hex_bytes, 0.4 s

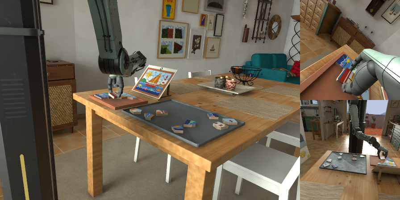R -189 320 1249, -12 99 10, -76 -16 63, 31, tips 20 21 149, 19 89 150, 8 54 76, -13 52 67. Base. Camera 371, 1 27 96, 100 -5 0

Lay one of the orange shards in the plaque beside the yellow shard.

8047E78A68038067E4DDE800800800800800800800800800800800800800800800
